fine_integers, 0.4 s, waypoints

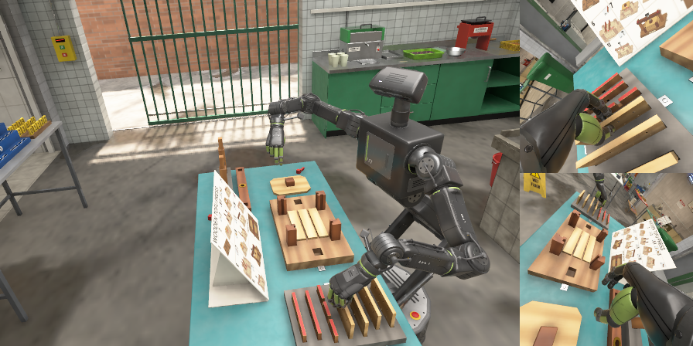R 402 -271 198, 1 0 -100, 50 87 0, 46, tips 15 16 124, 24 77 125, 6 77 125, -10 40 66, -21 39 59. L 510 399 69, 0 1 -100, -97 25 0, 6, tips 15 -36 124, 24 -56 125, 6 -56 125, -10 -40 64, -21 -39 58. Base. Camera 938 972 903, -29 -82 -49, -93 36 -6
40155,-27074,19778,8061,30292,-5,4610,1489,1609,12405,2353,7718,12526,629,7719,12513,-1024,4045,6633,-2141,3890,5930,51007,39901,6883,-19207,24765,37,555,1539,-3565,12399,2406,-5619,12536,642,-5621,12516,-969,-4035,6449,-2109,-3941,5772,0,0,0

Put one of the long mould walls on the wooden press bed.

40158,-27060,19785,8061,30288,-1,4619,1480,1628,12405,2352,7735,12528,627,7714,12517,-1028,4049,6652,-2104,3893,5928,50988,38533,11506,-19202,24760,30,0,1709,-5149,11803,2220,-4701,12184,542,-4821,12116,-966,-4025,6056,-2009,-3941,5472,14,13,1
